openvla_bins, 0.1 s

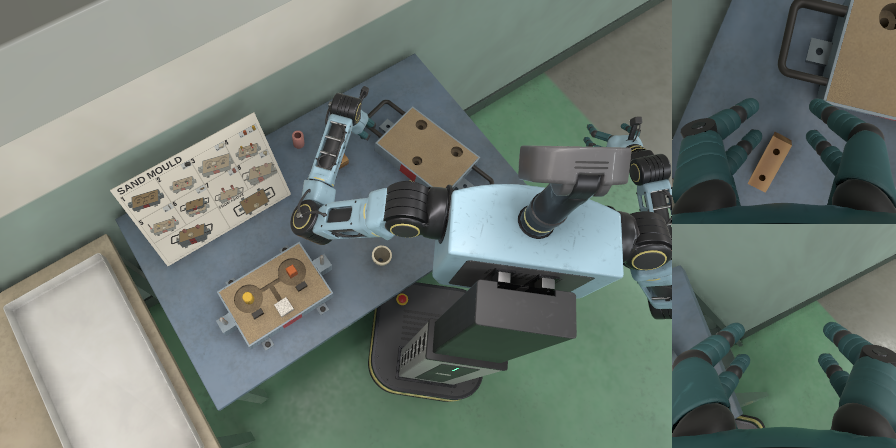R 732 -245 1414, -2 -53 85, 100 -3 1, 75, tips 19 -46 131, 19 46 131, -19 46 131, -19 -46 131. L 59 -290 1538, 15 1 99, 87 47 -14, 48, tips 19 32 131, 19 -32 131, -19 -32 131, -19 32 131. Base. Camera 2324, 0 -35 -94

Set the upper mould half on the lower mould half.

128 128 128 128 128 128 172 128 128 128 128 128 128 128 128 128 128 128 128 128 128 128 128 128 128 108 128 128 128 128 128 128 128 128 128 128 128 128 134 132 121
